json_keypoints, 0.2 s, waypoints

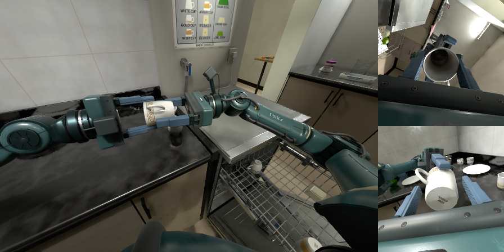R 400 -18 1060, 1 100 0, 100 -1 0, 81. L 403 6 1060, 25 -97 -8, 26 -1 96, 61. Base. Head -14 37. Camera 114 -21 1225, 78 -19 -60, -24 -97 0
{"right": {"points": [398.6, -137.8, 1060.3, 349.1, -17.3, 1059.6, 450.4, -18.3, 1060.0]}, "left": {"points": [372.6, 122.0, 1068.9, 413.2, 5.8, 1098.7, 391.9, 6.4, 1021.0]}, "base": [0.0, 0.0, 0.000], "head": [-0.245, 0.645]}

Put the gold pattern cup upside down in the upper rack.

{"right": {"points": [398.6, -131.7, 1060.6, 349.4, -11.1, 1059.8, 450.7, -12.4, 1060.3]}, "left": {"points": [372.5, 121.9, 1069.0, 412.3, 5.8, 1096.4, 392.4, 6.2, 1023.8]}, "base": [-0.1, 0.0, 0.000], "head": [-0.242, 0.645]}
